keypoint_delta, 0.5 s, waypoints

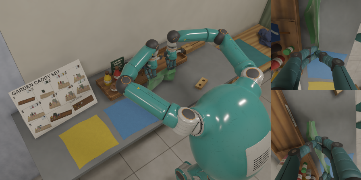R 209 1099 1184, 0 100 0, 36 0 -93, 0, tips 0 -6 146, 12 5 147, -12 5 146. L 86 1096 1100, 0 100 1, 57 1 -82, 0, tips 0 6 145, 12 -3 148, -12 -3 146. Base. Camera 2074, 0 74 67, 100 0 0

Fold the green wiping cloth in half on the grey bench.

R527539462501501500501500500t500531478i500475486m500476486 L526541463500499499500499499t500469479i500527484m500522487 B500500500
